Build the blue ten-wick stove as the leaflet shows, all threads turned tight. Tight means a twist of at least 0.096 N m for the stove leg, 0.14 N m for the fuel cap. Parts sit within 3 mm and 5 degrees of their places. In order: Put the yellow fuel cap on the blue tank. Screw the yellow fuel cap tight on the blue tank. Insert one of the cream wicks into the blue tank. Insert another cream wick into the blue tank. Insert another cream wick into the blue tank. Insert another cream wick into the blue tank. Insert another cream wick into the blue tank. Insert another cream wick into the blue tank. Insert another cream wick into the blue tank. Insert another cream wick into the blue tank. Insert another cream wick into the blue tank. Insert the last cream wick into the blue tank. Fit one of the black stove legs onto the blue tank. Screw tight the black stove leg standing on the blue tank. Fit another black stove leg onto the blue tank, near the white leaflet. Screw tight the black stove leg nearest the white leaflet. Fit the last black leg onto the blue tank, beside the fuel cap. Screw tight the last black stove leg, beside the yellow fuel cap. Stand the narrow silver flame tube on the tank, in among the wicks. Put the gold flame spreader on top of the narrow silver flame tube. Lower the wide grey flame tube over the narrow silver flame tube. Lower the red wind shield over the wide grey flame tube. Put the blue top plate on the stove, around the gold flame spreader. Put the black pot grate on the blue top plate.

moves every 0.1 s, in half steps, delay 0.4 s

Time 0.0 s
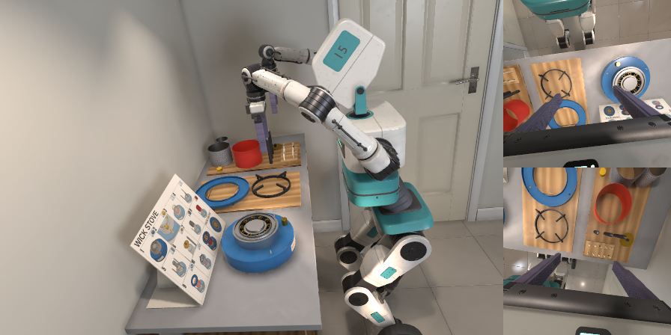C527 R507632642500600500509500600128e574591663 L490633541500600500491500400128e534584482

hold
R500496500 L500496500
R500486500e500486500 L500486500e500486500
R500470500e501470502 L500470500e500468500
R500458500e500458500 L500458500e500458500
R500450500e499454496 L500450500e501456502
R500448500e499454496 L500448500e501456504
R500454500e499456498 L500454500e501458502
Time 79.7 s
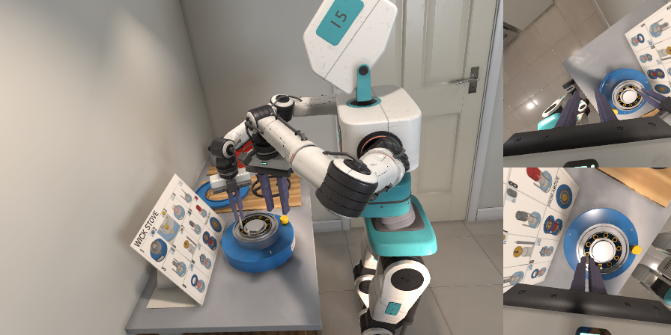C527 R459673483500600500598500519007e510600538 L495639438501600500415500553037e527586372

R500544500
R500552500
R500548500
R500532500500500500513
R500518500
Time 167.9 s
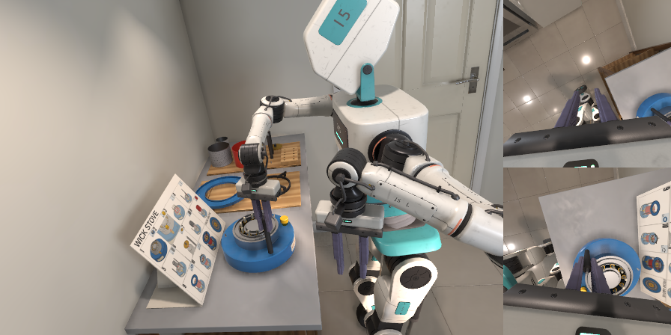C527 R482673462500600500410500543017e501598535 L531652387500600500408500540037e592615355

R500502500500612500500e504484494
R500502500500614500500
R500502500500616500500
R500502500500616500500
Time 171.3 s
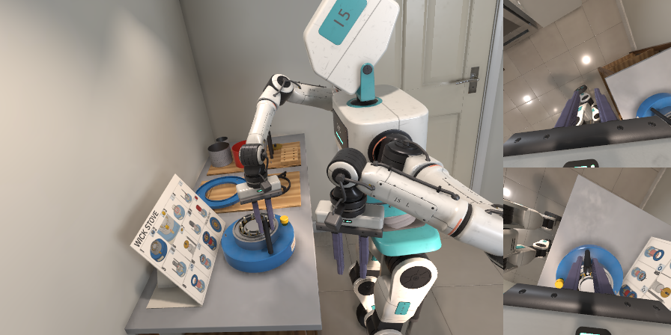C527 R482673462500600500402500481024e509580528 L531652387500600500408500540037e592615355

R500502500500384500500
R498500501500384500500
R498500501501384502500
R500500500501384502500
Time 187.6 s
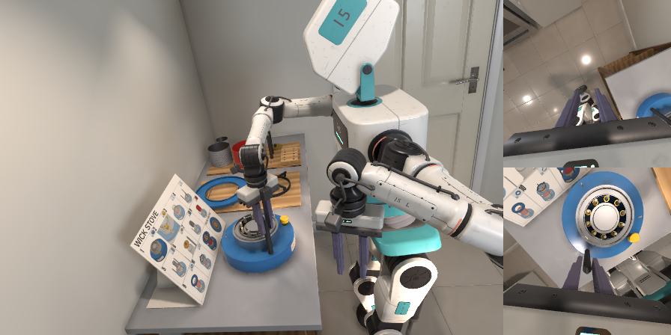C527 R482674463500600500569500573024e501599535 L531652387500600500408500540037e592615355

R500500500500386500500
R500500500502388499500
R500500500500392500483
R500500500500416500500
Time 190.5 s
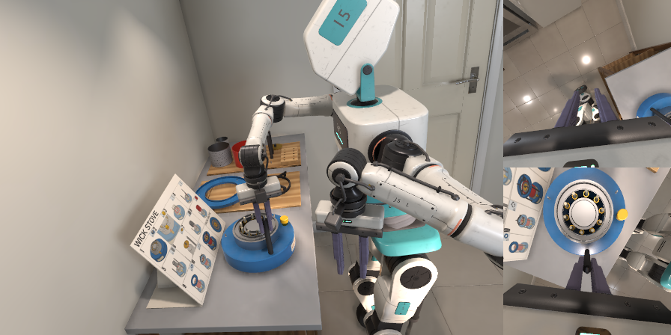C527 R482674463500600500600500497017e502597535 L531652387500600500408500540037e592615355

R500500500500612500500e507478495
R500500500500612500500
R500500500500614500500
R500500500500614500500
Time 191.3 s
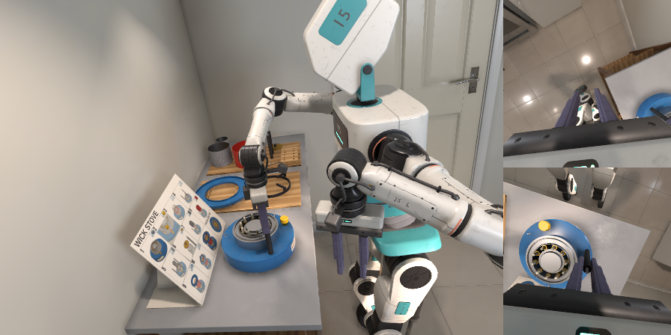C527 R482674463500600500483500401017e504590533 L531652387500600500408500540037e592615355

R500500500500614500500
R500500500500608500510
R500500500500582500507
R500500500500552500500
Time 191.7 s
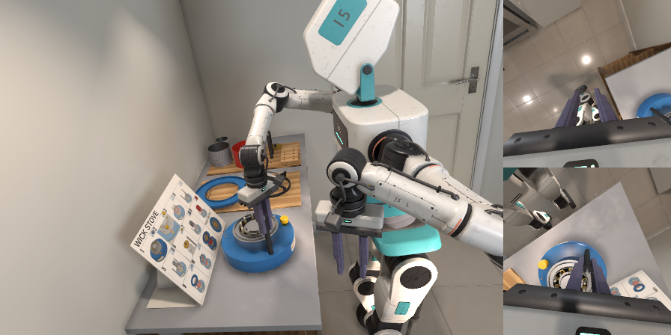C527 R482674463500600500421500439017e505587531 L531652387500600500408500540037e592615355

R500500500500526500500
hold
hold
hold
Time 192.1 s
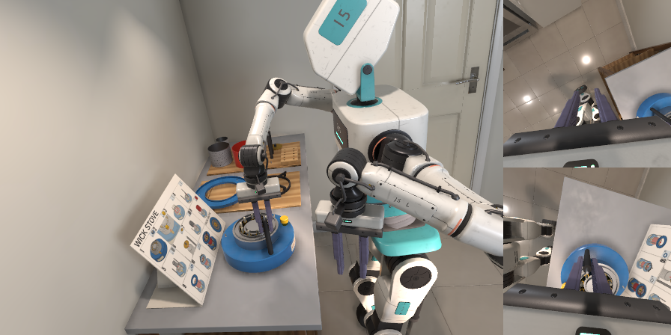C527 R482674463500600500400500507026e508582529 L531652387500600500408500540037e592615355

hold
R500500500500468500500
R500500500500436500500
R500500500500414500500
R500500500500400500500
R500500500500394500500
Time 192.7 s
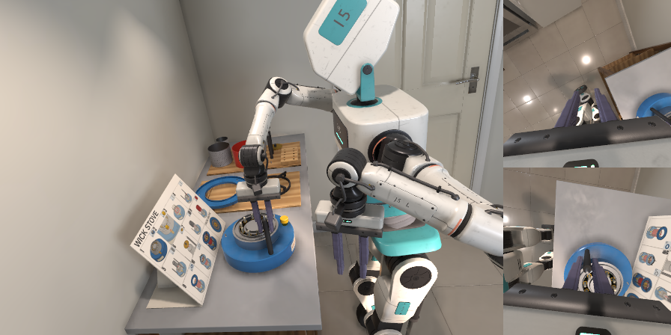C527 R482674463500600500400500508024e507583529 L531652387500600500408500540037e592615355

R500500500501392502500
R500500500501392502500
R500500500500394500500
R498500501500394500500
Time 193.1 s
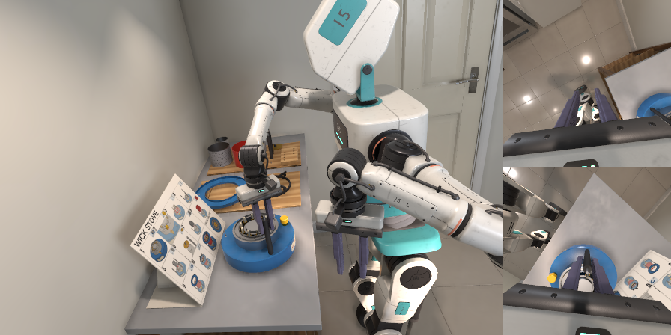C527 R482674463500600500417500444024e505587532 L531652387500600500408500540037e592615355

R498500501500394500500
R502502499500392500500e496510501
R500502500500392500500
R500500500500394500500
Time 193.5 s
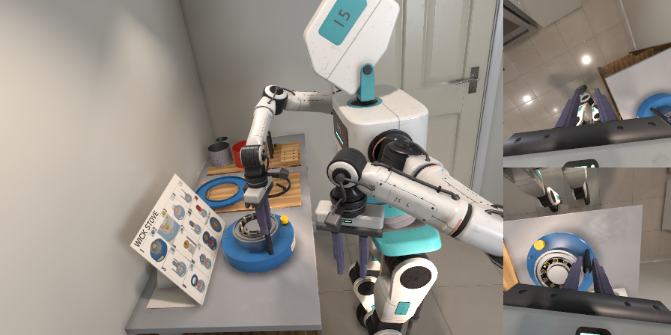C527 R482674463500600500484500401024e503591533 L531652387500600500408500540037e592615355

R500500500500394500500
R500500500500392500500
R500500500500392500500
R500500500500394500500
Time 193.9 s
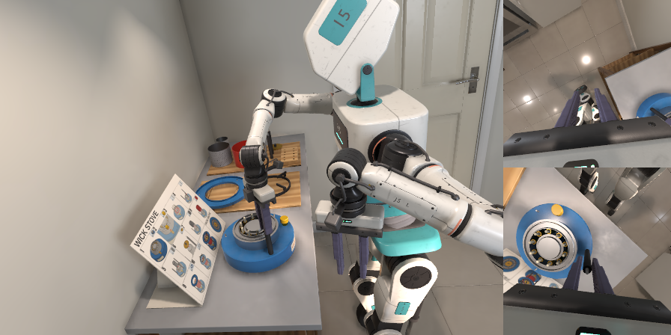C527 R482674463500600500552500414024e503593534 L531652387500600500408500540037e592615355

R500500500502398499483
R500500500500422500500
R500500500500450500500
R500500500500476500500
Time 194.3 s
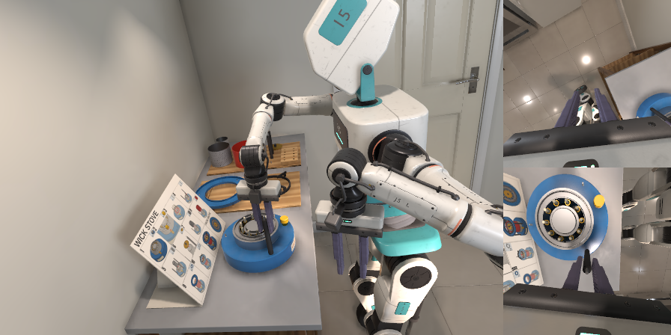C527 R482674463500600500598500478024e502596535 L531652387500600500408500540037e592615355

hold
hold
hold
hold
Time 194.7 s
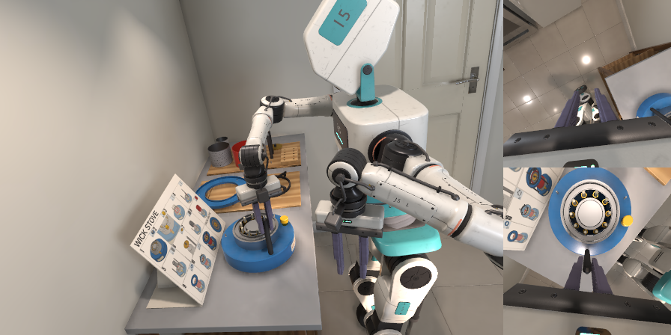C527 R482674463500600500593500536017e501598535 L531652387500600500408500540037e592615355

R500500500500532500500
R500500500500566500500
R500500500500588500500
R500500500500600500500
R500500500500604500500e504482494
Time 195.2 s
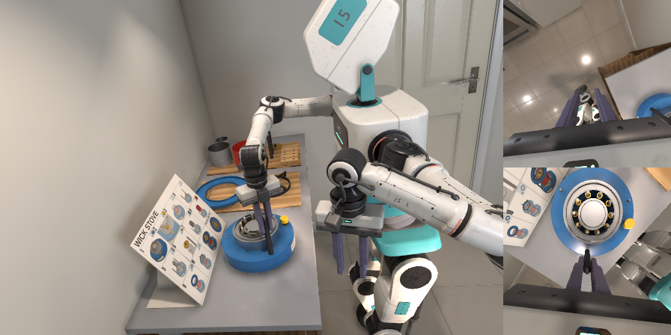C527 R482674463500600500595500530017e501598535 L531652387500600500408500540037e592615355

R500500500500606500500
R500500500500608500500
R500500500500608500500
R500500500500606500500
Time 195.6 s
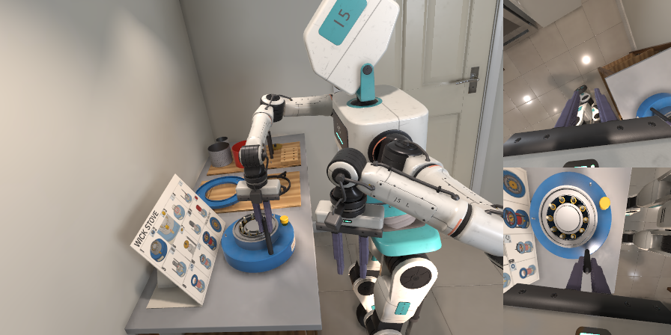C527 R482674463500600500595500469017e502597535 L531652387500600500408500540037e592615355

R500500500500606500500
R500500500500608500500
R500500500500608500500
R500500500500608500500
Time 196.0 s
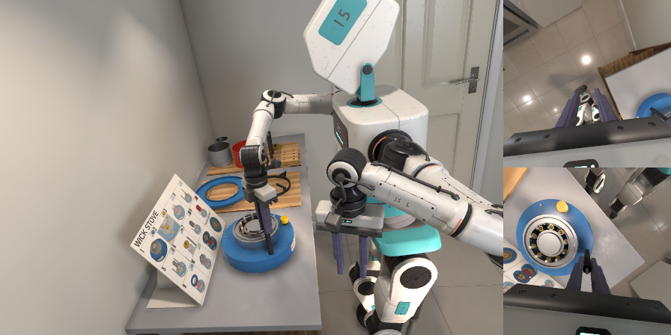C527 R482674463500600500535500406017e503592534 L531652387500600500408500540037e592615355

R500500500500610500500e511476489
R500500500500610500500
R498500501500608500500
R500500500500610500500
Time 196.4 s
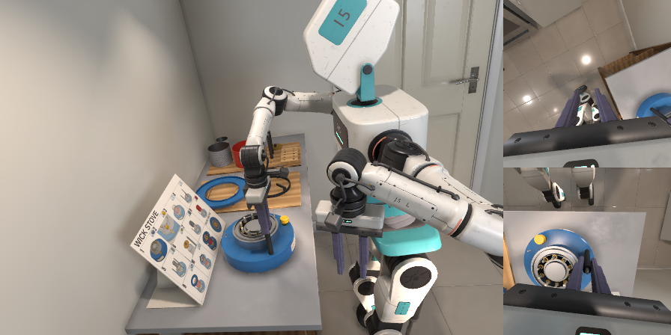C527 R482674463500600500457500410018e504589532 L531652387500600500408500540037e592615355

R499500503500606500500
R500500500500580500500
R500500500500552500500
R500500500500526500500
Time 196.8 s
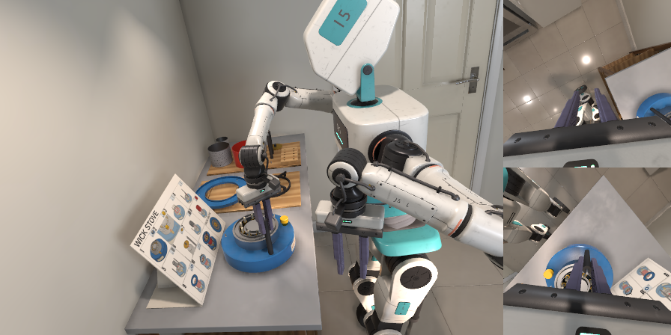C527 R482674463500600500405500469018e507584530 L531652387500600500408500540037e592615355

R500500500
hold
hold
R500500500500500500510
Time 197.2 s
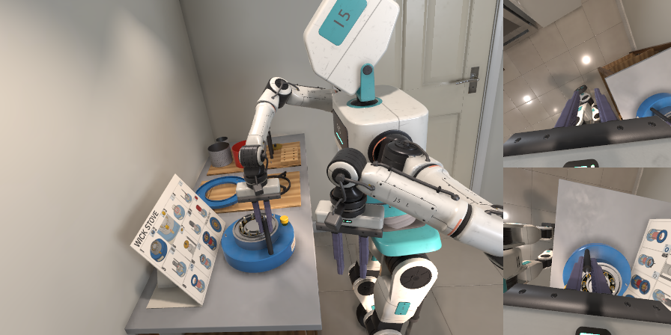C527 R482674463500600500401500510017e508582529 L531652387500600500408500540037e592615355

R500500500500500500507
hold
hold
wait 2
R500490500
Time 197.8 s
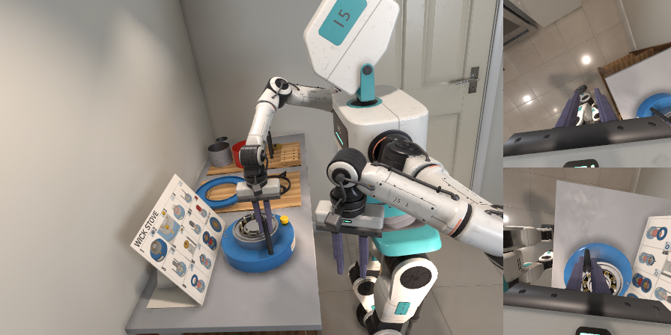C527 R482674463500600500401500510026e508582529 L531652387500600500408500540037e592615355

R500472500
R500444500500496500500
R500414500500488500500
R502408510500476500512
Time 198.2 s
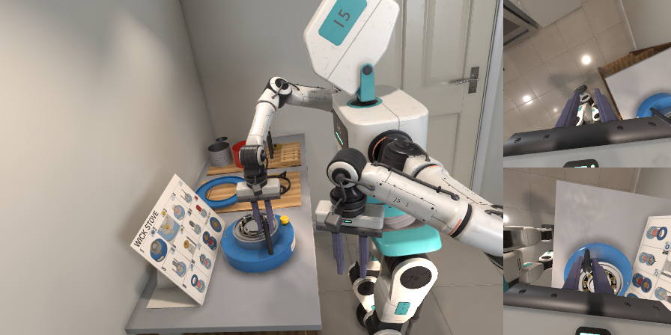C527 R482674463500600500401500511024e508582529 L531652387500600500408500540037e592615355

R502424529500466500500
R505450558500462500500
R503474595502460499500
R506492618502460499500
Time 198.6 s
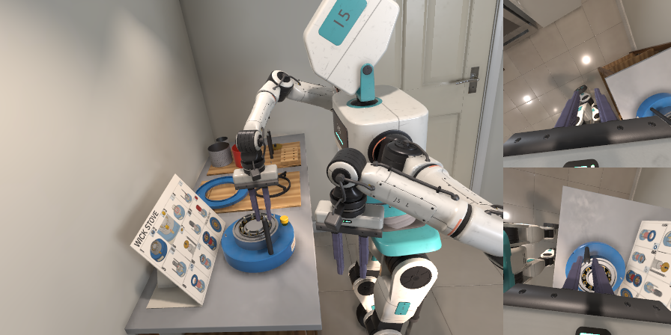C527 R482659463500600500400500504024e510577530 L531652387500600500408500540037e592615355

R507500626500460500500
R507502628500460500500
R507504628502460499500
R507506628504460499500
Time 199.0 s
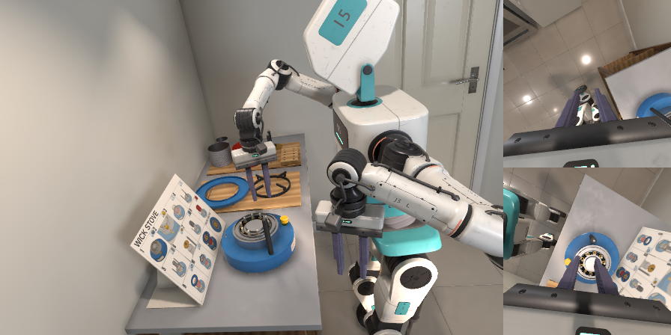C527 R483650479500600500403500475036e511571544 L531652387500600500408500540037e592615355

R508506629503460497500
R508506629501460497500
R507506628502460499500e553528602
R507506628502460499500e560528593
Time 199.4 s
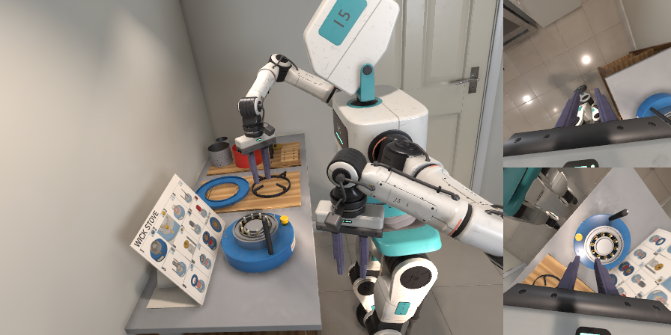C527 R484650506499600499415499447036e514571571 L531652387500600500408500540037e592615355

R507506628502460499500
R507506628502460499500
R505506628502462499500
R507506628502460499500
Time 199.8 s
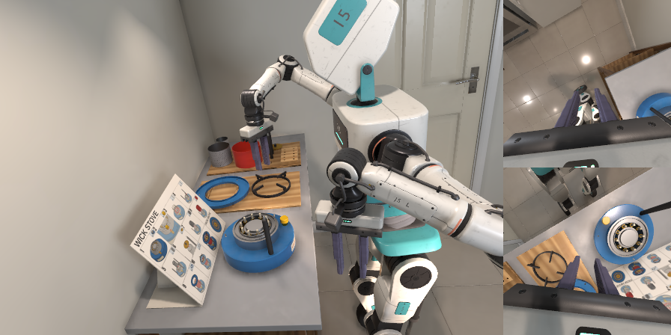C527 R485652534500600499435499424036e523577596 L531652387500600500408500540037e592615355

R507506628503460501500
R505506628503460501500e566538539
R505506628502460499500
R505506626502460499500
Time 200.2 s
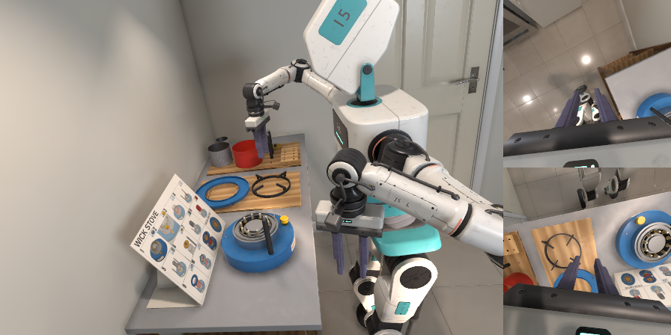C527 R487653565500600499464499407036e542589617 L531652387500600500408500540037e592615355

R507508628502460499500
R505506628502460499500
R505506628503460501500
R505506628503460501500
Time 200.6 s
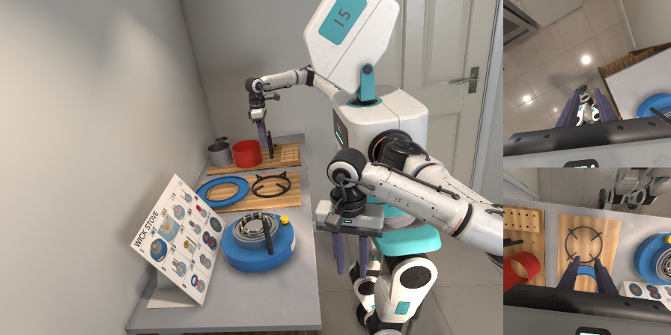C527 R488654590500600499490499401036e553596624 L531652387500600500408500540037e592615355

R505506628504460499500
R503508629504460500500
R503508629503460501500
R505508626503460501500e479482495
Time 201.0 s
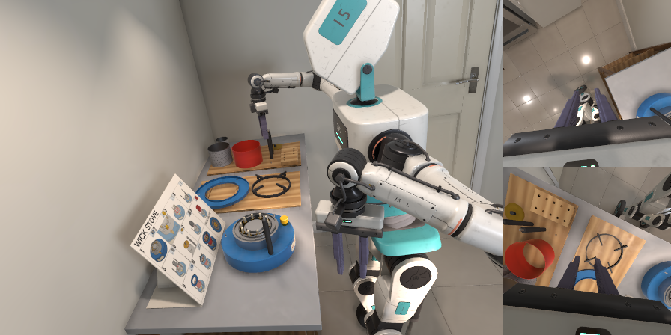C527 R490656621500600499524499403036e563604628 L531652387500600500408500540037e592615355

R504510625503460501500e469478492
R501514611503464501500
R500530581503472501500
R497534550504482500500
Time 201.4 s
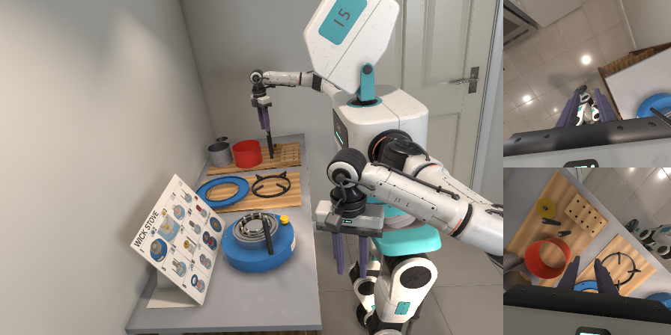C527 R491658645500600499548499413036e563605628 L531652387500600500408500540037e592615355

R495532521
R496524506
R498512501
hold
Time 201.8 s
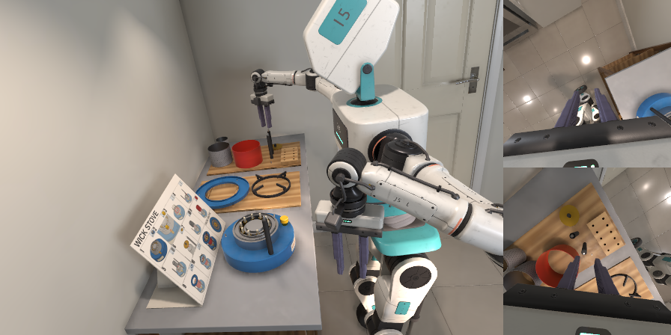C527 R492663666500600499568499426036e555602626 L531652387500600500408500540037e593615355

R498500501
hold
hold
R500510500
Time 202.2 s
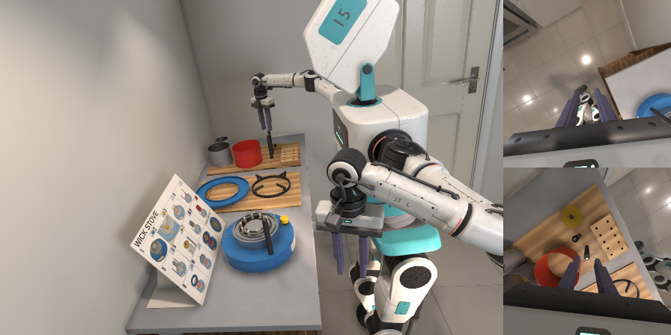C527 R492668667500600500569500428036e554603625 L531652387500600500408500540037e592615355

R500524500
R500542500
R498556501
R501560502
R500556500
R500540500
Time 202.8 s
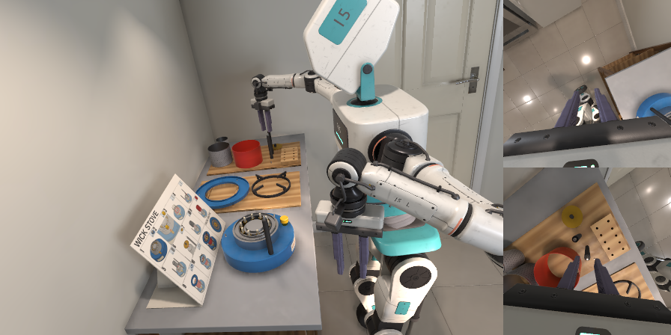C527 R492671667500600500569500428036e554605625 L531652387500600500408500540037e592615355

R500524500501500502472
R500512500
R500506500
hold
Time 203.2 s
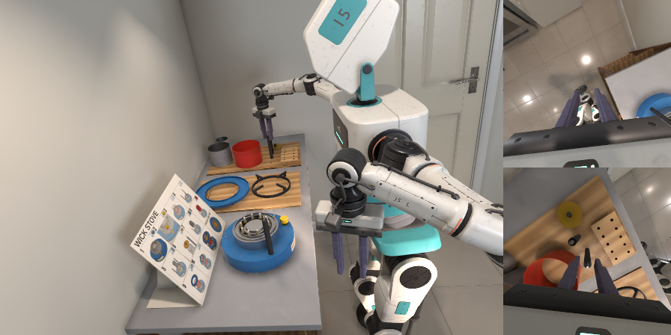C527 R492682667500600500569500428036e553607625 L531652387500600500408500540037e592615355

hold
R500500500
hold
hold
